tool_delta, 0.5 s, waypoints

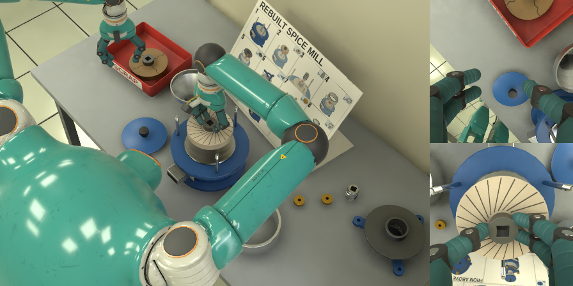R 0 1202 898, 0 100 0, -69 0 73, 26, tips 0 -22 145, 12 20 146, -12 22 147. L -236 1179 1095, 0 100 1, 100 0 7, 49, tips 0 34 145, 12 -32 147, -12 -32 146. Base. Camera 1382, 1 82 57, 100 -1 0

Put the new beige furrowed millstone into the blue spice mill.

R501499510500500500486t500528486i500478491m500474489 L500499500500500501501t500500500i500500499m500500500 B500500500
